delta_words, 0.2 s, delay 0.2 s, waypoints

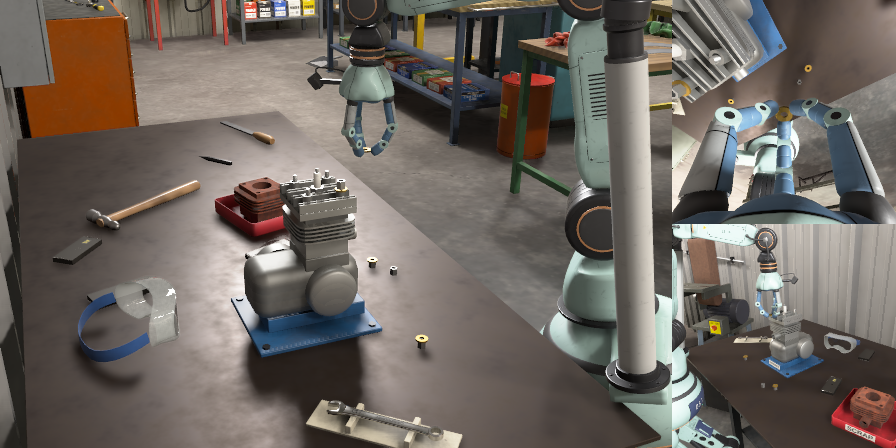R 50 432 1290, -1 100 0, 64 0 77, 17, tips 0 -16 146, 14 8 146, -15 9 146. Base. Camera 711, 0 41 91, 100 0 0

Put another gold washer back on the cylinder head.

R left 81 up 27 near 55 ccw 16 close 14t500503499i495497498m505497498 B500500500
